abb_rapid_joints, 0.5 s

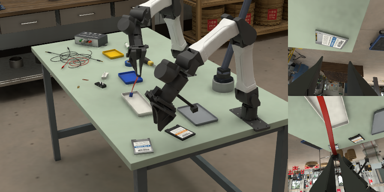R joints 34 23 75 48 63 -35, 424 17 160, 16 66 -73, -98 22 -1, 13. L joints -11 10 105 28 78 -16, 483 357 94, 62 -10 -78, 16 99 0, 55. Camera 1052 1679 860, -33 -85 -41, -93 38 -3
T_ROB_R: MoveAbsJ [34.4,22.9,74.7,47.5,62.8,-34.5], vmax, fine, tool0;
T_ROB_R: g_MoveTo 12.8;
T_ROB_L: MoveAbsJ [-10.9,10.3,105.1,27.8,77.7,-15.9], vmax, fine, tool0;
T_ROB_L: g_MoveTo 54.7;

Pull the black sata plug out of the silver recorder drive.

T_ROB_R: MoveAbsJ [40.8,35.0,70.8,43.9,69.3,-31.3], vmax, fine, tool0;
T_ROB_R: g_MoveTo 2.8;
T_ROB_L: MoveAbsJ [-11.1,2.8,108.6,32.6,77.7,-16.0], vmax, fine, tool0;
T_ROB_L: g_MoveTo 74.6;
